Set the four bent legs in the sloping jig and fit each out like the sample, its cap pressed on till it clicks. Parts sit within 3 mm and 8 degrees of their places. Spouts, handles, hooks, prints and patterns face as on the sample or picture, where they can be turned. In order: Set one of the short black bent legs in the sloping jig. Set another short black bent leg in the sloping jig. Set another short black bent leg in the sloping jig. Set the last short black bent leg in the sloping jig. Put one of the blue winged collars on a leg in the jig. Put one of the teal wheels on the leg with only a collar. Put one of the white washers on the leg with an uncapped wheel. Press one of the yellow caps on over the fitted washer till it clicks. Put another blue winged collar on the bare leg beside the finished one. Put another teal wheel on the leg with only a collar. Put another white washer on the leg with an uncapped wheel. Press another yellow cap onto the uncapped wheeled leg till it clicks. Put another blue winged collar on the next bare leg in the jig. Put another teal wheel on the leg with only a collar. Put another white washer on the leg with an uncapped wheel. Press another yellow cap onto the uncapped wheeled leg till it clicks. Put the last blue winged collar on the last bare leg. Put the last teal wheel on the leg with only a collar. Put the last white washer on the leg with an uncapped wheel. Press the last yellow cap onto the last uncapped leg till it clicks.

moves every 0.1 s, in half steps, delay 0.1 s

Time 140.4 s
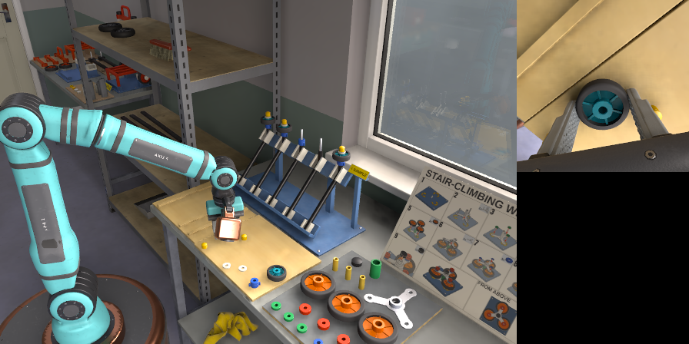C529 R467727553500600500597500523055

R517418515500496500500
R536398530500494500500
R558392548500488500500
R573396560500486500500
R582400568500484500500
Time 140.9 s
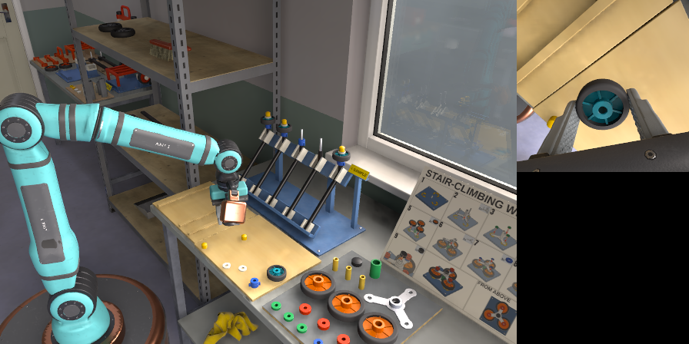C529 R473710558500600500596500527055

R583404570500484500500
R586402570502484499500
R584404569502484499500
R584404569502484499500
R584404569502484499500
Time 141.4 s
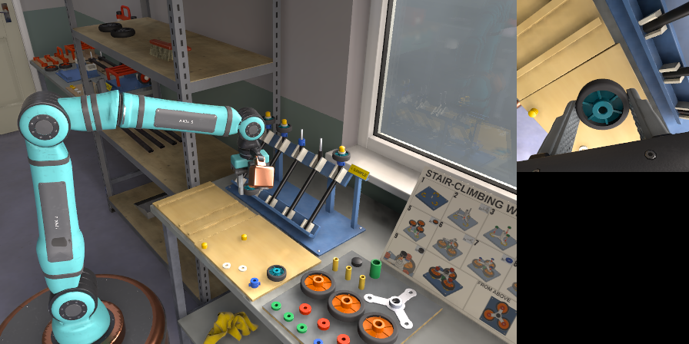C529 R491691572500600500593500537055

R584402571500484500500
R584402571500484500500
R584404571500484500500
R586406570502484499500
R587410572502484499500
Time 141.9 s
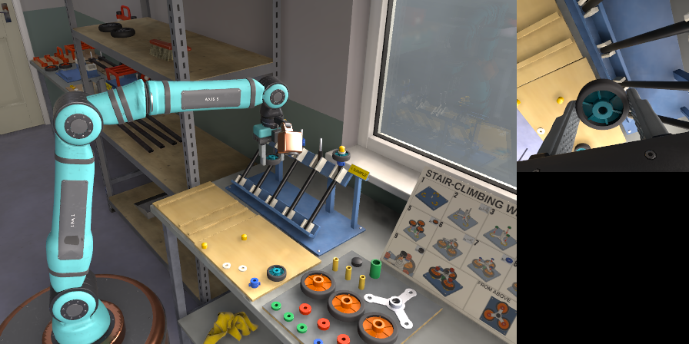C529 R508672586500600499588501548055

R591418574502484499500
R597434579500484500500
R600454582500484500500
R589474575500486500500
R571488558502488499500
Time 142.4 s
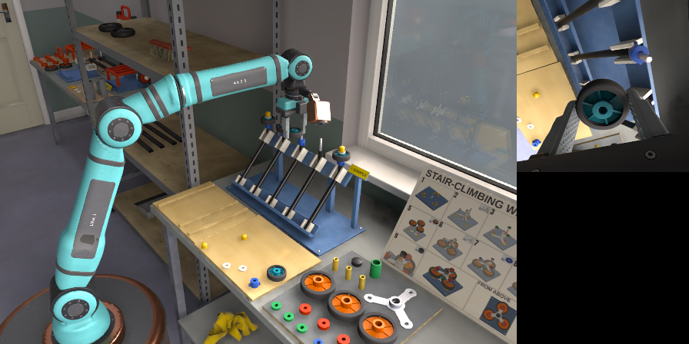C529 R527658601500600499582501558055

R544494537
hold
hold
R498498501500500500500
hold
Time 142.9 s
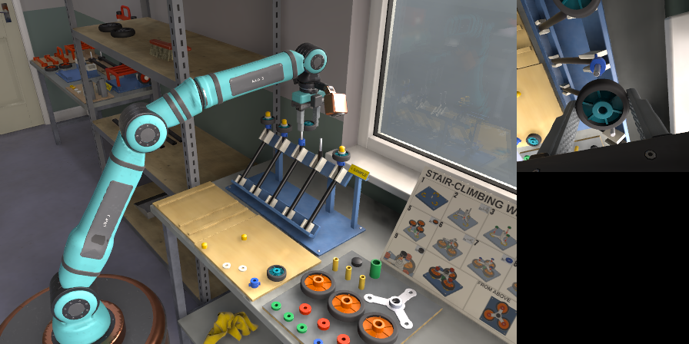C529 R535657608500600500579500561055

hold
R479500522
R464504541
R462512542
R475520527
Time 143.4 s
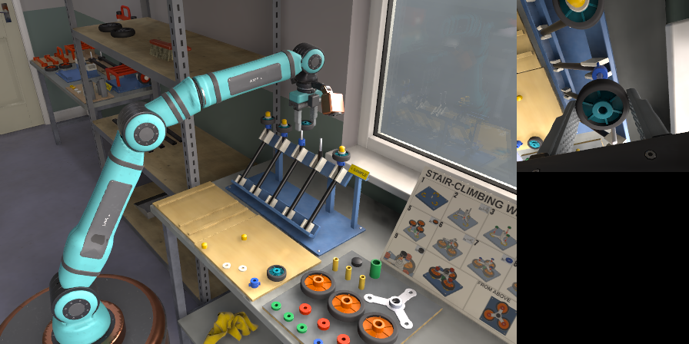C529 R531658612500600500579500561055

R492532509
R496540501
R497544500
R499540498
R499530498
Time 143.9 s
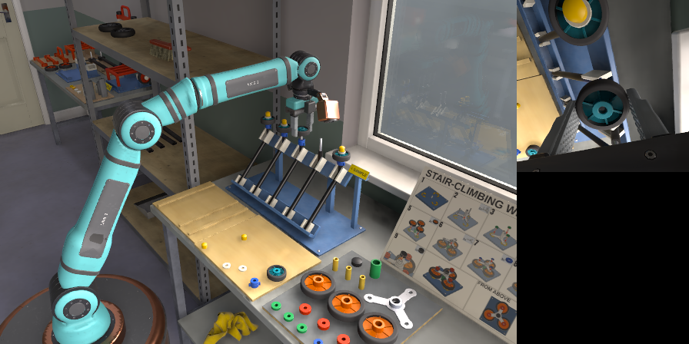C529 R530667613500600500579500561055

R499518498
hold
R497502500
hold
hold
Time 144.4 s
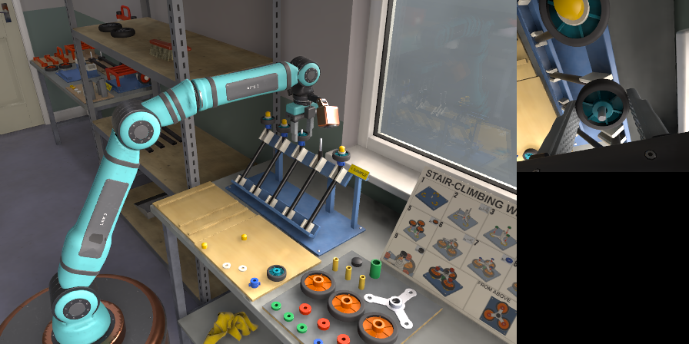C529 R531670613500600500579500561055

hold
R497496500500500500513
hold
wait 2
R496492501
R496474501
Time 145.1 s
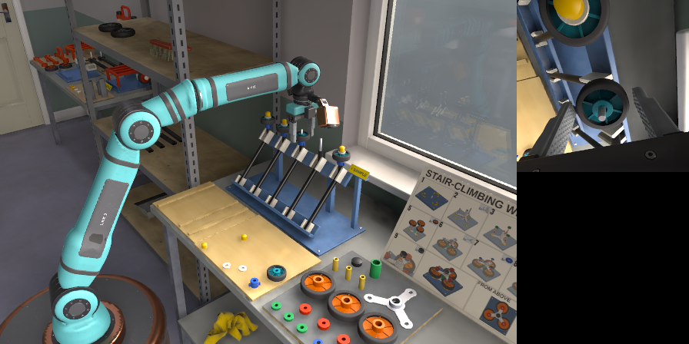C529 R531670613500600500579500561068

R493450498
R478430484
R457424468
R432448442
R416482419500500500469
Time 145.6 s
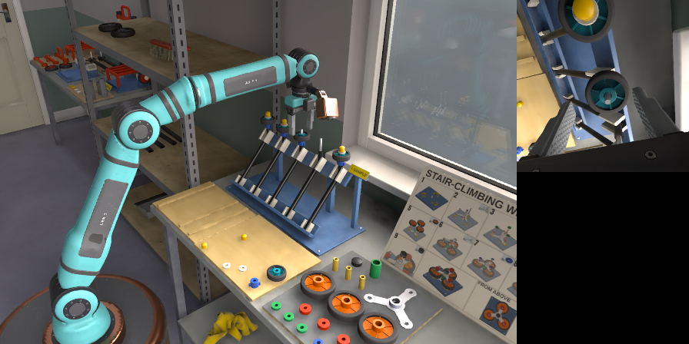C529 R527659610500600500579500561068

R418522402
R428548392
R438564389
R445572388
R448574386
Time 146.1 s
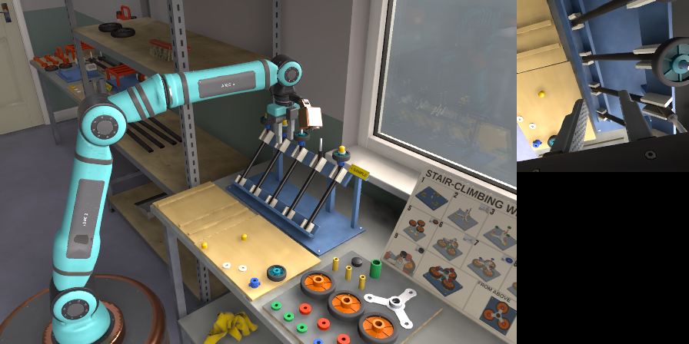C529 R513666590500600500579500561037

R448574386
R450574384
R448574386
R451574386
R450574387
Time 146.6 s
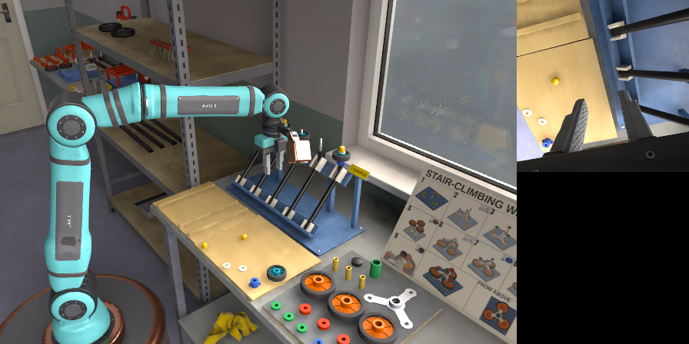C529 R503681567500600500579500561037

R450574387
R450574387
R451574386
R451574386
R450574384
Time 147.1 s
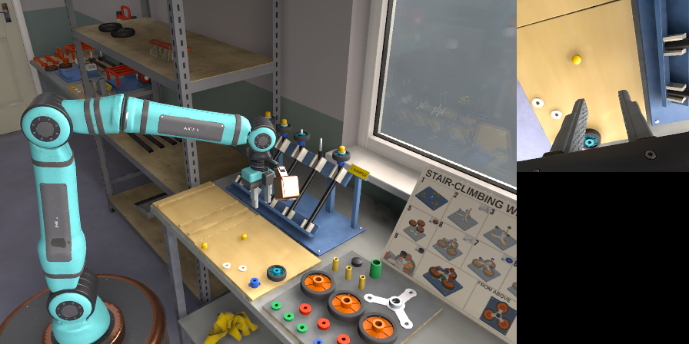C529 R494697544500600500579500561037

R448574386
R450574387
R452572390
R459564405
R466548425
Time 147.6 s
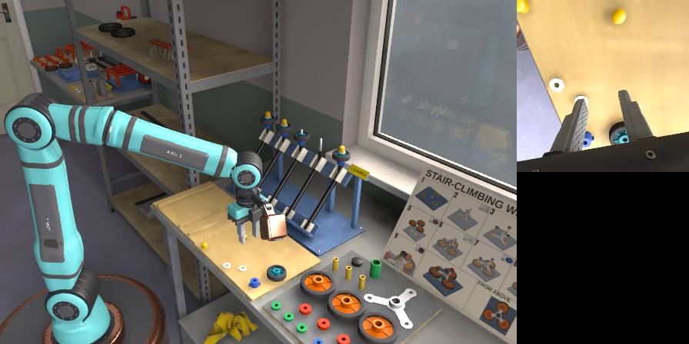C529 R484713521500600501579500561037

R479528453
hold
hold
hold
R497498500
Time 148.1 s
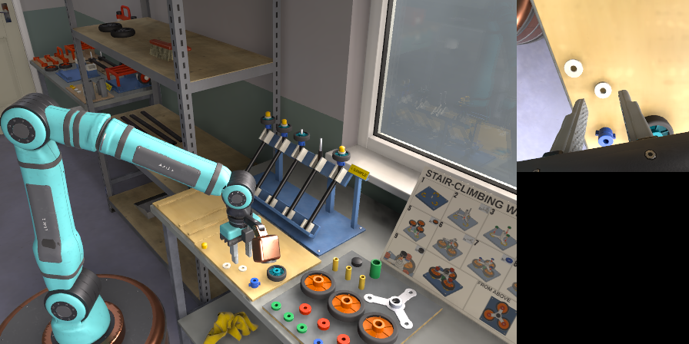C529 R481718514500600500579500561037

hold
R497506500
R499520498
R499536498
R499548498
R499544498
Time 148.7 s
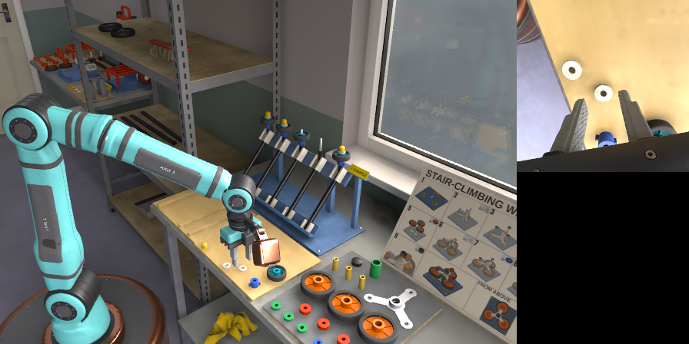C529 R481723513500600500579500561037

R499532498
R497518500
R497508500
hold
hold
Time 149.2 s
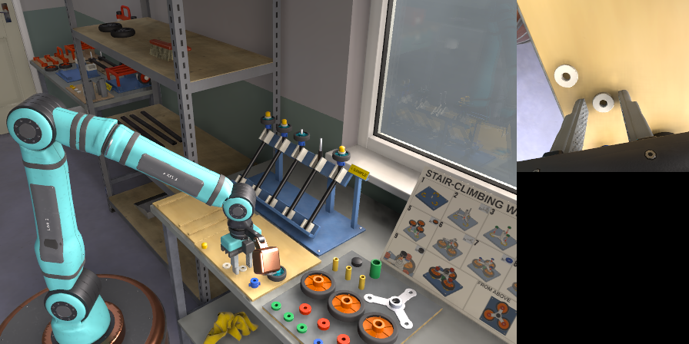C529 R481728513500600500579500561037

R498498501500500500475
hold
hold
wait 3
R497474500
R501448504
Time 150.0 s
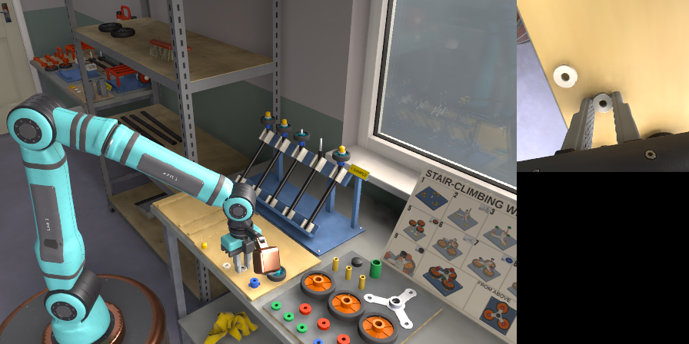C529 R481727513500600500579500561022

R512418529
R527404557
R544402585
R552408602
R556416611
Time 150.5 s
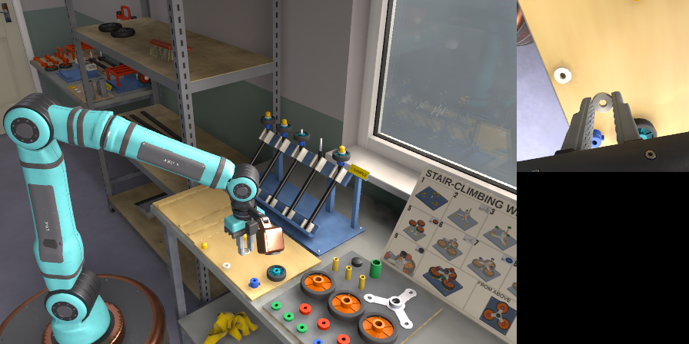C529 R486712522500600499579501561022

R556418614
R556418616
R556418616
R557420615
R557418615
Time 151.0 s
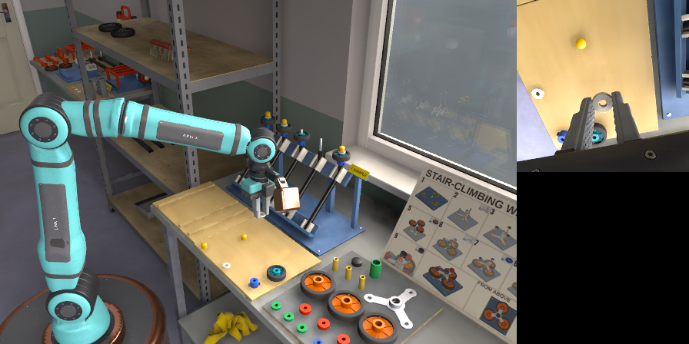C529 R498695545500600499579501561022

R557418615
R556418616
R557420615
R557420615
R557418615
